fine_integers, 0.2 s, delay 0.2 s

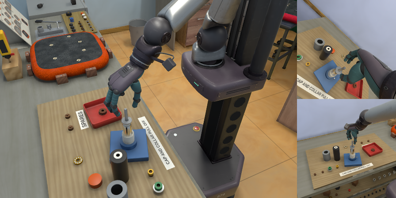R 482 229 985, 2 1 -100, 98 19 2, 45, tips 15 17 125, 24 77 125, 7 77 126, -10 41 66, -21 39 59. Camera 596 759 1478, -25 -72 -65, -94 34 0
48154,22872,98475,19930,24133,320,4527,1499,1683,12452,2417,7700,12546,687,7719,12564,-988,4057,6580,-2138,3917,5949

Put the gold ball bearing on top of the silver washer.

48135,22851,98464,19928,24130,319,6206,1494,-873,12377,1726,10111,12479,612,4341,8406,-990,4062,6561,-2109,3919,5950
